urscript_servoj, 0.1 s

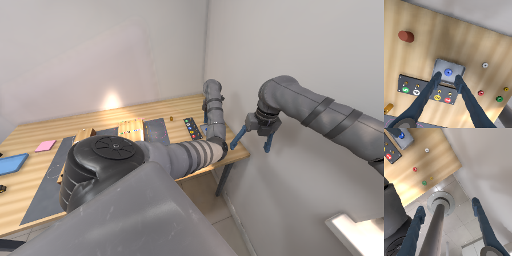R joints 91 -3 -85 80 129 -116 81, 473 136 1002, 0 0 -100, 66 -75 0, 124. L joints 54 -7 48 77 80 143 58, 580 445 864, 0 1 -100, -31 -95 -1, 36. Camera 76 60 1430, 49 52 -70, 73 -68 0
servoj([1.5878, -0.0534, -1.4908, 1.4031, 2.2503, -2.0267, 1.4172]) # right
rq_move(0) # right
servoj([0.9435, -0.1180, 0.8351, 1.3496, 1.3988, 2.4895, 1.0207]) # left
rq_move(181) # left

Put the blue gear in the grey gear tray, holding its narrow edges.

servoj([0.9950, -0.1255, 0.8506, 1.3644, 1.2810, 2.5715, 0.9236]) # left
rq_move(132) # left
